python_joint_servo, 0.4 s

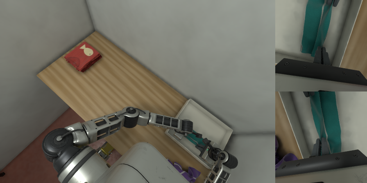R joints 23 36 -10 90 -129 100 -79, 460 -323 824, 8 22 -97, 100 -1 9, 5. L joints 60 -18 -72 49 -127 76 -29, 461 -181 825, 9 -23 -97, -100 0 -9, 3. Torso joints 418. Base. Camera 218 61 1653, 31 17 -94, 64 -77 8
right.servo_j([0.406, 0.630, -0.171, 1.568, -2.257, 1.750, -1.382])
right.gripper.move(0.005)
left.servo_j([1.049, -0.309, -1.253, 0.860, -2.223, 1.331, -0.502])
left.gripper.move(0.003)
torso.move(0.418)
base.move(0.000, 0.000, 0.000)

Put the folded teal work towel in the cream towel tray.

right.servo_j([0.398, 0.625, -0.190, 1.530, -2.261, 1.738, -1.392])
right.gripper.move(0.006)
left.servo_j([1.027, -0.323, -1.256, 0.808, -2.208, 1.309, -0.530])
left.gripper.move(0.004)
